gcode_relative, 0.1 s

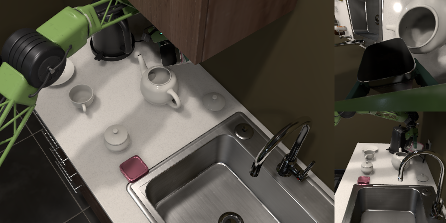R 1053 72 163, 3 -65 -76, -32 71 -63, 73. Camera 421 -655 1225, 36 45 -82, 79 -61 1

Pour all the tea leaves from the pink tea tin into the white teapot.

G91 G1 X0.3 Y0.7 Z-2.3 A0.3 B-3.9 C-0.3 S53.9
